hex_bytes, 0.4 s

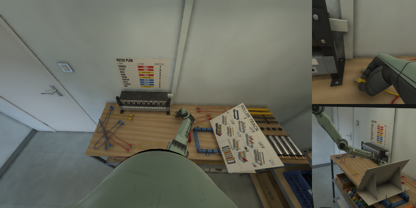R 217 930 612, -39 89 23, 51 0 86, 1, tips 20 42 149, 22 71 150, 8 53 88, -13 49 78. Base. Head 2 51. Camera 948, 0 78 63, 100 0 0

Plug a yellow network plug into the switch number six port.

81E8017D8800800800FFF7FE7C981D7F481D80E8008037C28008017DF800800800800800
